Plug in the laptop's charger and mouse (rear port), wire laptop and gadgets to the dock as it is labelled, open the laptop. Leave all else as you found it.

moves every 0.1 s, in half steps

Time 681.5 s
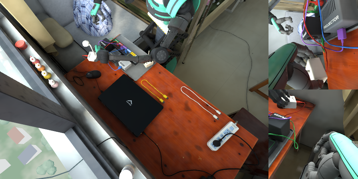C566 R424690478526593474430500429014t518526606i517568608m506543575r490540566l478539560e477688562 L425695400433574511484500401055t516487624i521417625m504417625r487421622l473422609e531667380

hold
L496510501500506500500
L489526501500512500500
L488544498500520500500
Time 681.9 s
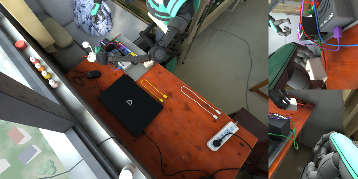C566 R424690479526593474430500429014t518526606i517568608m506543575r490540566l478539560e477688562 L423698400434574515479500402055t516487624i521417625m504417625r487421622l473422609e528667382

L492552493500524500500
L499544489500518500500
R502498501 L504528487500510500500
L505512491
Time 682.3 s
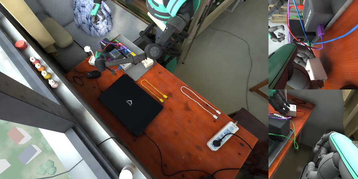C566 R424690479527593474430500429014t518526606i517568608m506543575r490540566l478539560e477688562 L423707398436574523467501405055t516487624i521417625m504417625r487421622l473422609e522665386

L503502497
hold
hold
L511502493499496502500
L517506486499492502500
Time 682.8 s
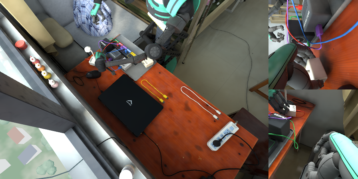C566 R424690479527593474430500429014t518526606i517568608m506543575r490540566l478539560e477688562 L423707398436574522468501405055t516487624i521417625m504417625r487421622l473422609e523666386

L516512488500492500500
L509514497
L504514501502498501500
L501512504
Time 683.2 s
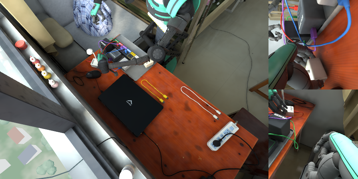C566 R424690479527593474430500429014t518526606i517568608m506543575r490540566l478539560e477688562 L426711396435574519472501404055t516487624i521417625m504417625r487421622l473422609e526668384

L498506508500502500500
L497502510t507439471i499539489m501525494r501508499l500505500
L498502508
L498502506500502500500
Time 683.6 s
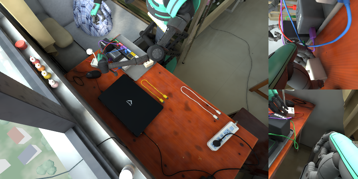C566 R424690479526593474430500429014t518526606i517568608m506543575r490540566l478539560e477688562 L425711398435574520471501404055t516487624i520417625m504417626r487421622l473426609e525668385

hold
hold
L503502499
L500498500500500500500
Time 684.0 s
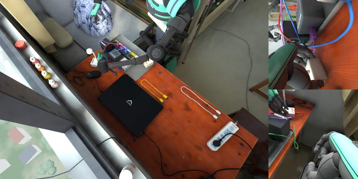C566 R424690479527593474430500429014t518526606i517568608m506543575r490540566l478539560e477688562 L425711398435573520470501404055t516487624i520417625m504417626r487421622l473427609e525668385

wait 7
Lt505441475i500535491m500521495l500501500
Lt501472494i500517498m500510498r500503500
Lt500501500i499500500m501500500r500499500l500499500
Li500499500m500499500l500498500
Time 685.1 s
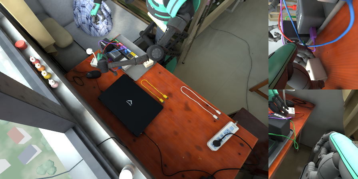C566 R424690479526593474430500429014t518526606i517568608m506543575r490540566l478539560e477688562 L425711398435574520470500404058t517489625i520416625m504416626r487422622l473427609e525668385

Lt500501500i500498500m500498500r500497500l500497500
Lt500501500i500498500m500498500r500497500l500497500
Lt500502499i500497500m500496500r500496500l500496500
Lt500509499i500491500m500492500r500491500l500486500
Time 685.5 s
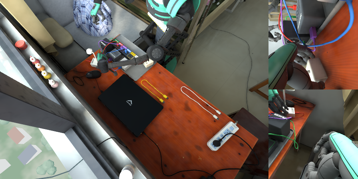C566 R424690479526593474430500429014t518526606i517568608m506543575r490540566l478539560e477688562 L425711398435573520471501404064t517492624i520413625m504412626r487417622l473422609e525668385

Lt499509500i500490500m500491500r500490500l500484499
Lt499505500i500494500m500495499r501493500
Li501500500m500500499l500496499
Lt499498500i500503500m500503500
Li500504500m500503500
Li500503500
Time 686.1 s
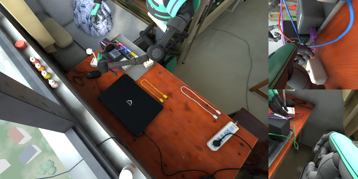C566 R424690479526593474430500429014t518526606i517568608m506543575r490540566l478539560e477688562 L425711398435573520471501404074t515497624i521408625m504409625r488409622l473408608e525668385

hold
Lm500501500
hold
Lt500501500i500499500m500499500r500499500l500498499
R498498506498502499500 L514486496t500506500i500494500m500494500r500494500l499494497
R495494511498506499500 L531466489m500493500r500493500
R491492514500508500500 L550444482t500505500i500495500
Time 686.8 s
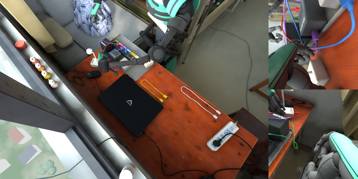C566 R423690480526593473429500430014t518526606i517568608m506543575r490540566l478539560e478689562 L428708397435574520471500404082t515502624i521404625m504405625r488404622l473407608e529668383

R491490516502508501500 L563426480501498498500l499495498
R490490520500510500500 L575424488501494490500
R489490522500512500500 L582434498500490481500
R488490526500512500500 L581454508500486473500
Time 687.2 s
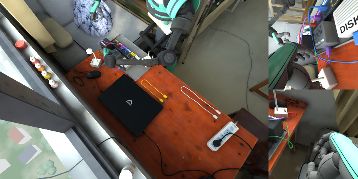C566 R421688483524593471424500435014t518526606i517568608m506543575r490540566l478539560e478688564 L443694395440578517475502403086t515504624i521402625m504403625r488402622l472402606e543667374

R485488527500514500500 L575470515499484468500
R486488525500514500500 L569482519501482465500
R487488523500512500500 L566486523501482465500
R488490519500510500500 L564486522501482465500
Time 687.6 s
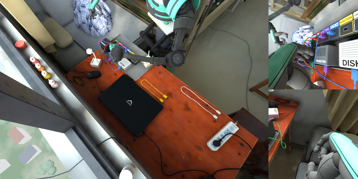C566 R418686488522593469418500442014t518526606i517568608m506543575r490540566l478539560e479688565 L457690398456589511487505401086t515504624i521402625m504403625r488402622l472402606e553663369

R491492516502508501500 L565486520501482465500
R491494514502508501500 L565488520501482465500
R493494515500508500500 L565488520498482466500
R495496509 L565488520498482466500
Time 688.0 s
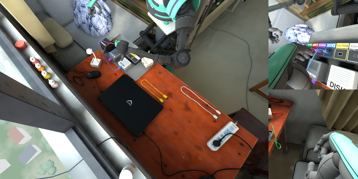C566 R416684492519593468415500448014t518526606i517568608m506543575r490540566l478539560e479687566 L474687403481598505503506400086t515504624i521402625m504403625r488402622l472402606e559660366

R499498504500502500500 L565488520501482465500
L565488520501482465500
R500498500 L566490518500482466500
L555490517499484470500
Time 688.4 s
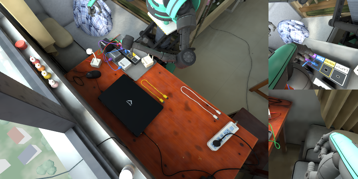C566 R415684492519593468414500449014t518526606i517568608m506543575r490540566l478539560e479687566 L488685407505600504518503402086t515504624i521402625m504403625r488402622l472402606e565656365

L542494513499488477500
L525496508500492485500
hold
hold
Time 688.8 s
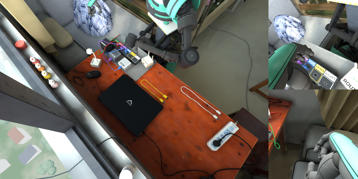C566 R415684492519593468414500449014t518526606i517568608m506543575r490540566l478539560e479687566 L495684409517599504524500403086t515504624i521402625m504403625r488402622l472402606e568655364

hold
B500500502
B500500513
B500499531
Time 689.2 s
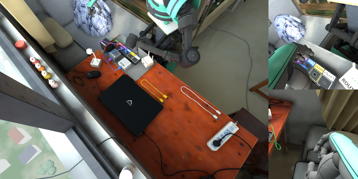C566 R415684489520593468415500447014t518526606i517568608m506543575r490540566l478539560e478687565 L497684408517599504527500404086t515504624i521402625m504403625r488402622l472402606e569655364

B499498548
B499498558
B499499561
B499499556
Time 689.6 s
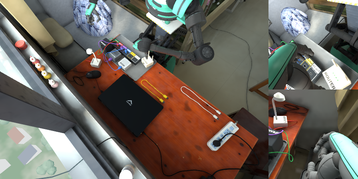C566 R417684467525593472425500433014t518526606i517568608m506543575r490540566l478539560e467687554 L511684401516599507542500409086t515504624i521402625m504403625r488402622l472402606e588655369

B499499544
B500499526
hold
hold
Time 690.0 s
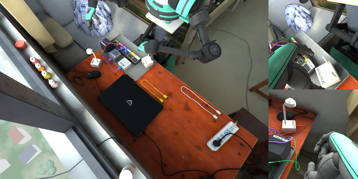C566 R419684459527593474430500429014t518526606i517568608m506543575r490540566l478539560e462687546 L517684398515599508548500412086t515504624i521402625m504403625r488402622l472402606e599655374

hold
hold
hold
R500524500 L500532500
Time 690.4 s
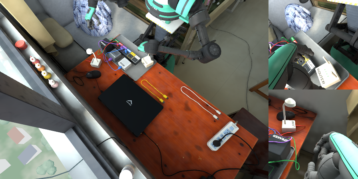C566 R419684459527593474430500429014t518526606i517568608m506543575r490540566l478539560e462687547 L517684398515599508548500412086t515504624i521402625m504403625r488402622l472402606e598655373

R497544501 L499560502
R497536501 L499548502
R500512500
hold
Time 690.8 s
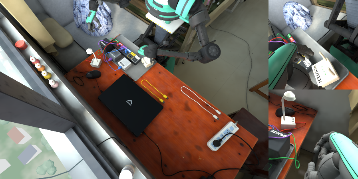C566 R418690459527593474430500429014t518526606i517568608m506543575r490540566l478539560e465689548 L516693399515599508548500412086t515504624i521402625m504403625r488402622l472402606e599657374

hold
L508512509500498500500t500497500i500502500m500503500r500502500l500502501
L516526517500496500500t500494501m500502500r500503500
L516544517t501483501i500508501m500505500
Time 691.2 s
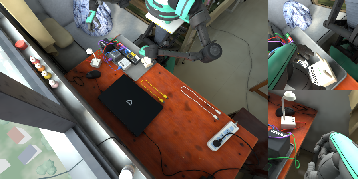C566 R418690459527593474430500429014t518526606i517568608m506543575r490540566l478539560e465689548 L518696401515598509549500413080t515500625i521404626m504405625r488404622l472403606e602657375

L510554514500498500500t500498500i500501500m500501500
L506550506t500504499
L502540501i500498499
L500526500
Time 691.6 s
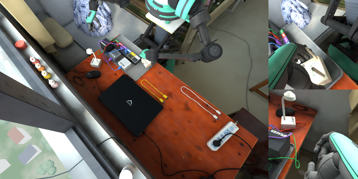C566 R419690459527593474430500429014t518526606i517568608m506543575r490540566l478539560e465689548 L519706402515598509550500413079t515500624i521406625m504406625r488405622l472404606e604659377

L500516500
L500510500
L500506500
hold
